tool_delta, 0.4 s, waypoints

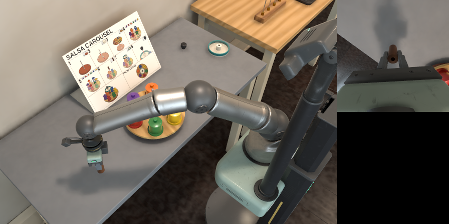R -251 1100 646, 0 100 0, -15 0 99, 26. Base. Camera 1203, 0 78 63, 100 0 0

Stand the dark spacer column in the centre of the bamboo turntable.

R441565450500500516488 B500500500
